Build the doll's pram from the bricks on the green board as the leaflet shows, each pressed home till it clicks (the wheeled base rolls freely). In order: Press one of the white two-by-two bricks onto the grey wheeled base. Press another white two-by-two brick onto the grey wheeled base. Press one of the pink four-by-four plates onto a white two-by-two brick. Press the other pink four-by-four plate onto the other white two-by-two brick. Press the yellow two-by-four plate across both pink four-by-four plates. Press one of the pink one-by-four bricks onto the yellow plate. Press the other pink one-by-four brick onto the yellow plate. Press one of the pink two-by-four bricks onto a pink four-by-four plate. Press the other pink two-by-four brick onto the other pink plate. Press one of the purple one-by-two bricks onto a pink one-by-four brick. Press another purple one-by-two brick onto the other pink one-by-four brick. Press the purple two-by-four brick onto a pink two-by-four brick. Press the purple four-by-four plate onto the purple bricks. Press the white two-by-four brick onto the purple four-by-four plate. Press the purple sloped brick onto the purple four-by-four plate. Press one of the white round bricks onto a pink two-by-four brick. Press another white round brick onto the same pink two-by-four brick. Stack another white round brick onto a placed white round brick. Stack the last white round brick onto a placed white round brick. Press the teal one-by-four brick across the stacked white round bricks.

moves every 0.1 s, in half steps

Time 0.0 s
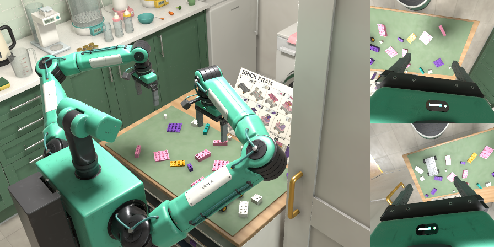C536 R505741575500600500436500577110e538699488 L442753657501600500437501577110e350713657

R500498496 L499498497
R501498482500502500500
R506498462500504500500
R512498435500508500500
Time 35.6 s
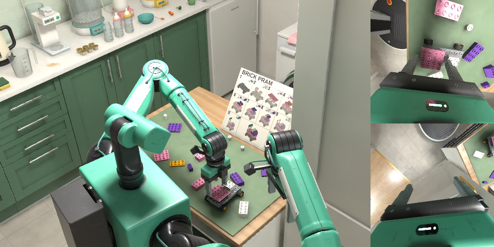C536 R550741485500600500471500596110e561717399 L508805575501600500573499569072e454719643

L450482559498514499513e411502535
L436496576500518500500e394512536
L432504583500520500500e381522536
L432508583500520500500e378530529
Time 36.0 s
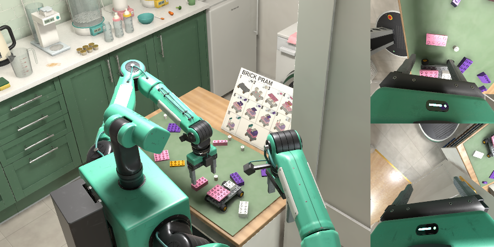C536 R550741485500600500471500596110e561718399 L494805592502600499582499558085e431722651

L432508583502520501500e378532520
L431510581502520501500e376536512
L430510582502520501500e374542502
L432508583500520500500e375548493
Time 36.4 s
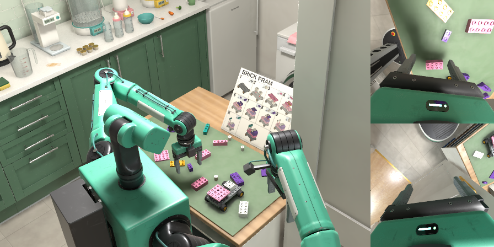C536 R550741485500600500471500596110e561718399 L479807611501600499589499545085e403730654

L432508583500520500500e377556485
L432510583502520501500e384560478
L432510583502520501500
L434508584502520501500
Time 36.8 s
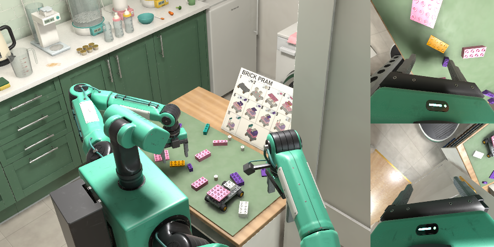C536 R550741486500600500471500596110e561718399 L465809629501600499595499531085e376743649

L432508583502518501500
L436510576502518501500
L445510568503516499500
L459514552502512501500
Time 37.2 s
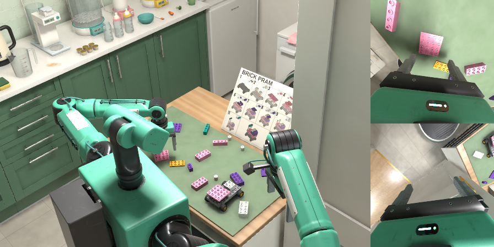C536 R550741486500600500471500596110e561718399 L452812645501600499598499518085e360752641

L473520535502508501500
L485518519
L493512508502502501500
hold
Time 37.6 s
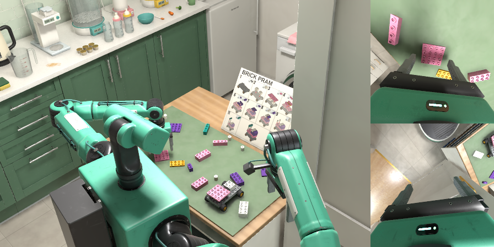C536 R550741486500600500471500596110e561718399 L449816649500600499599500515085e357754639

L498500499
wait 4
L499498497
L500498496
hold
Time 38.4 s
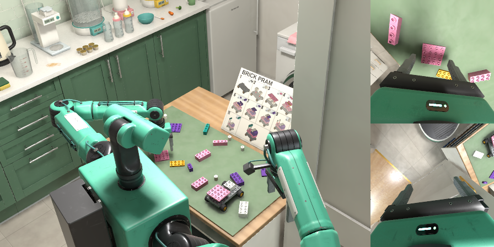C536 R550741486500600500471500596110e561718399 L449816649500600500599500515085e357754639

hold
hold
L500512500
L500526500501498498500
L498528499
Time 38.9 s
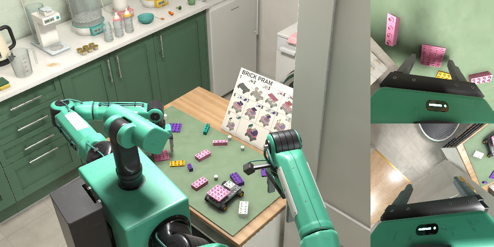C536 R550741486500600500471500596110e561718399 L449819649501600500599499516085e357753639

L498520499
L499512497
L499508497500500500460
L499504497500500500460
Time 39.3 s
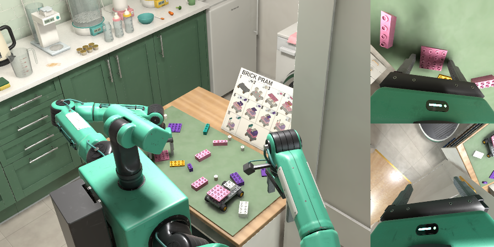C536 R550741486500600500471500596110e561718399 L449823649501600500599499516084e357753639

L499500497500500500460
L499498497500500500460
L498498499500500500490
L498500499500500500490
L498502499500500500490
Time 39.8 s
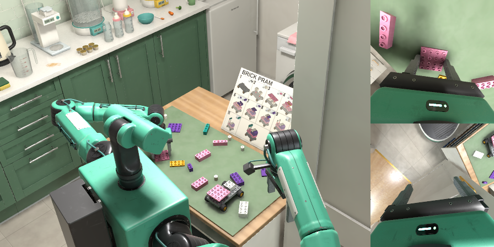C536 R550741486500600500471500596110e561718399 L449823649501600500599499516063e357753639

hold
L499502497500500500500
hold
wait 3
L502480497
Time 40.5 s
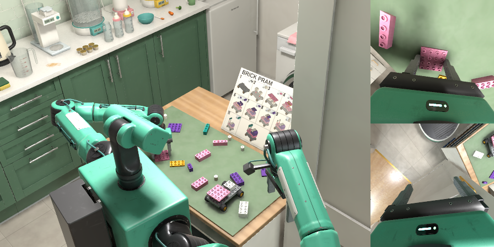C536 R550741486500600500471500596110e561718399 L449823649501600500599499516063e357753639

L509458489500504500500
L530454471500512500500
L551462451500520500500
L568470437500526500500
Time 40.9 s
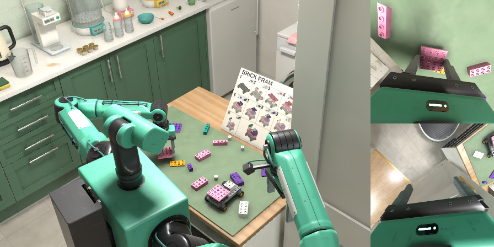C536 R550741486500600500471500596110e561718399 L455815643501600500600499508063e363751643

L577478429500530500500
L581482426500530500500e608452545
L579482425500530500500e613452539
L578480427498532499500e614454530
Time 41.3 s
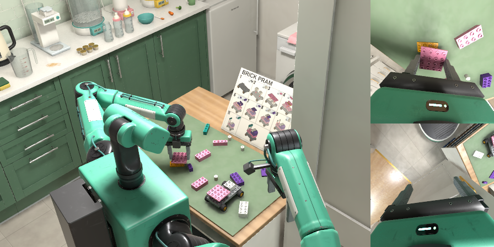C536 R550741486500600500471500596110e561717399 L473811628500600501599500485063e385741652

L578482427498532499500
L580482428498530499500
L581482426499530497500
L580482428501530498500e623468499
